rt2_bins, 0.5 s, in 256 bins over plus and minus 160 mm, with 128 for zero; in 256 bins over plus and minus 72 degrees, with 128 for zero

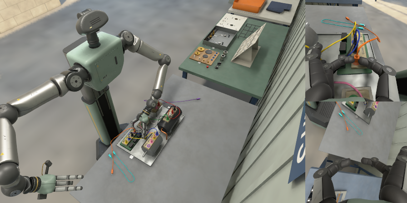R 373 -613 322, 24 52 -82, 80 36 47, 22, tips 0 -20 129, 23 103 129, 0 19 131, -23 102 129. L 339 -91 47, -7 -87 -49, -100 9 -2, 6, tips 0 14 128, 23 -86 141, 0 -10 131, -23 -86 140. Base. Camera 905 -639 1247, -38 54 -75, 84 55 -4

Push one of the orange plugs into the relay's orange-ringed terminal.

0 128 128 128 128 128 128 211 128 128 128 128 128 128 128 128 128 128 128 128 128 128 129 128 128 128 216 128 133 130 128 121 123 128 119 131 128 119 120 128 128 128
